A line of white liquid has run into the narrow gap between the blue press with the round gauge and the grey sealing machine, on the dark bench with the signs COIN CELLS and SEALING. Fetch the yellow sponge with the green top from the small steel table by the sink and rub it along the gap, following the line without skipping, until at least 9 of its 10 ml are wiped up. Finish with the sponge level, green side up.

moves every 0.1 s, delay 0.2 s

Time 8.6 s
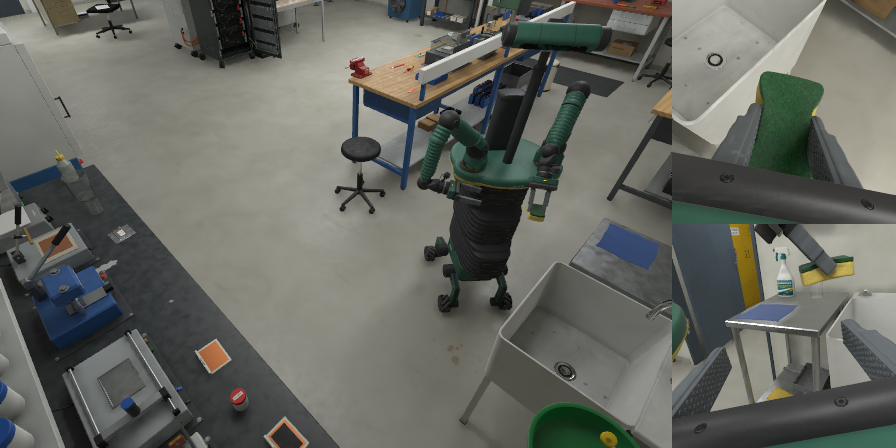C543 R664784595594509468469487406110e624705636 L711775555478574437405500533044e766681653

B528435478
B529434477
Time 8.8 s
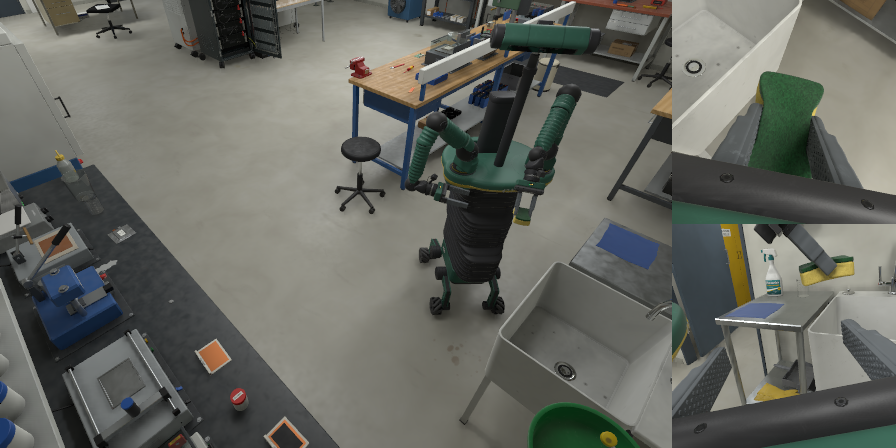C543 R648784591593509465466487407110e609705633 L693775549476575438407500536044e752681645

B529433477
B529432478
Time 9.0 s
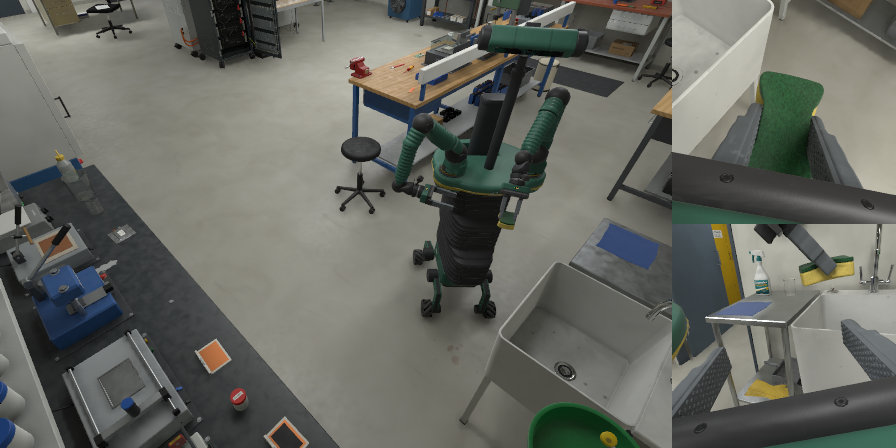C543 R630784587592509462463487408110e593705630 L674775543474575439408500539044e737681637

B530432478
B530432477
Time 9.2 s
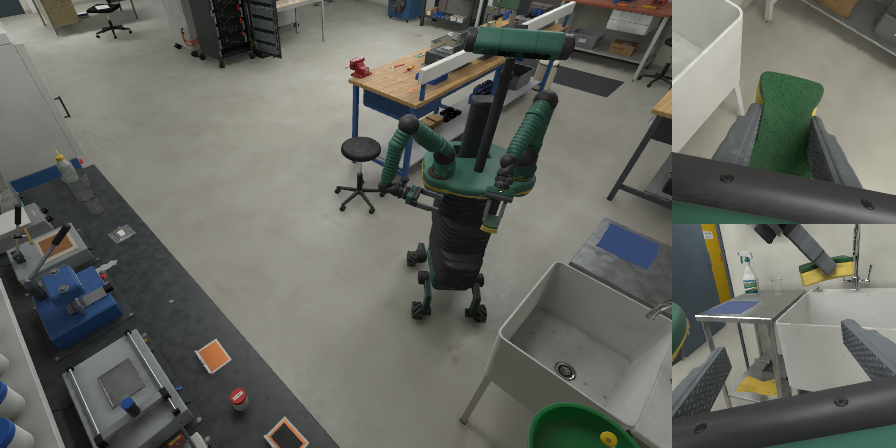C543 R613784583591509458460487409110e577705628 L655775538472575440409500542044e721681630

B529432477
B529433478
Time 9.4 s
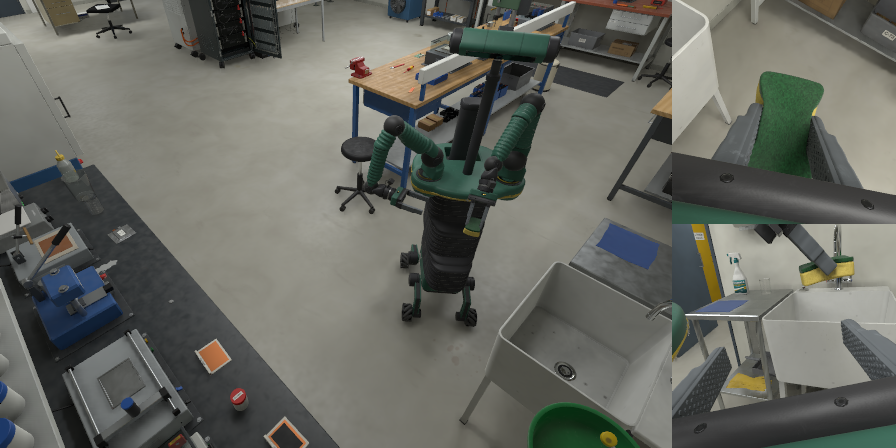C543 R595784580589509455457487411110e561705626 L635775534470575440411500545044e705681623

B529434478
B528435478
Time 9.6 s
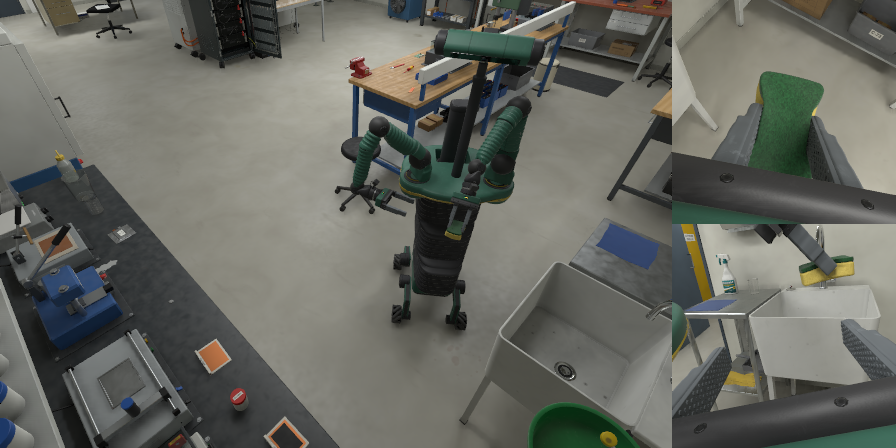C543 R577785578587509452454487412110e545705624 L616775530468575442412500548044e688681617

B527437479
B526439480
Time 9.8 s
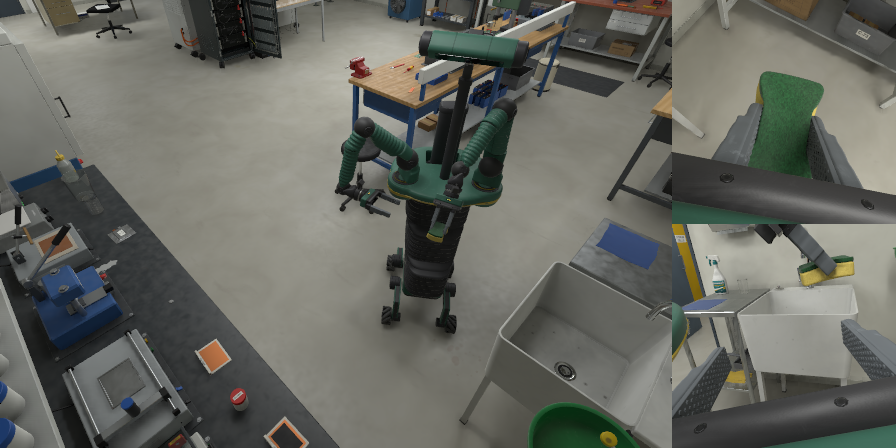C543 R559784576586509449451487414110e529705624 L596775527466575443414500551044e672681611

B525441480
B524444481
